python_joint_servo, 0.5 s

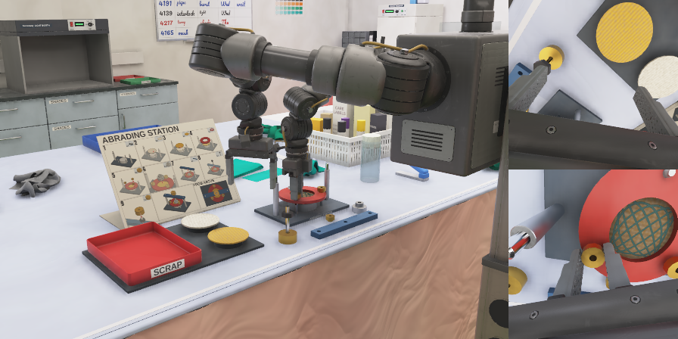R joints 91 -11 -124 62 -60 16 -32, 561 13 75, 0 0 -100, 34 -94 0, 27. L joints 102 31 -113 103 -71 6 98, 519 234 172, 0 0 -100, 90 44 0, 110. Torso joints 788. Base. Camera -500 1137 596, 72 -64 -28, -67 -74 -2
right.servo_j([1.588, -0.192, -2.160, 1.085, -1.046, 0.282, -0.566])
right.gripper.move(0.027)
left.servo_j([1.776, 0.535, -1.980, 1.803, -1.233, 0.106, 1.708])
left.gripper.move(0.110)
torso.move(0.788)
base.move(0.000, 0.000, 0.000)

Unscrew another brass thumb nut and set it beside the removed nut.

right.servo_j([1.611, -0.198, -2.187, 1.102, -1.022, 0.301, -1.743])
right.gripper.move(0.015)
left.servo_j([1.783, 0.536, -1.977, 1.804, -1.237, 0.113, 1.709])
torso.move(0.784)
